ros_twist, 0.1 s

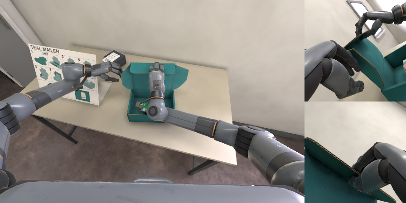R 620 1 1051, 97 -2 -25, 25 1 97, 0, tips 17 40 123, 24 55 125, 6 55 124, -13 54 121. L 624 190 983, 17 -62 -77, -20 74 -64, 20, tips 17 -28 123, 25 -65 125, 6 -65 124, -14 -65 121. Base. Head 1 55. Camera 120 1 1490, 57 1 -82, 2 -100 0

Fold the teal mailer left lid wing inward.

right_twist: {linear: {x: 0.000, y: 0.000, z: 0.000}, angular: {x: 0.00, y: 0.00, z: 0.00}}
right_gripper: {position: 0.000}
right_thumb: {thumb_x: 0.000, thumb_y: 0.000, thumb_z: 0.000}
right_index: {index_x: 0.000, index_y: 0.000, index_z: 0.000}
right_middle: {middle_x: 0.000, middle_y: 0.000, middle_z: 0.000}
right_ring: {ring_x: 0.000, ring_y: 0.000, ring_z: 0.000}
left_twist: {linear: {x: 0.000, y: 0.000, z: 0.000}, angular: {x: 0.00, y: 0.00, z: 0.00}}
left_gripper: {position: 0.020}
left_thumb: {thumb_x: 0.000, thumb_y: 0.000, thumb_z: 0.000}
left_index: {index_x: 0.000, index_y: 0.000, index_z: 0.000}
left_middle: {middle_x: 0.000, middle_y: 0.000, middle_z: 0.000}
left_ring: {ring_x: 0.000, ring_y: 0.000, ring_z: 0.000}
cmd_vel: {linear: {x: 0.000, y: 0.000}, angular: {z: 0.00}}
head: {pan: 0.00, tilt: 0.00}
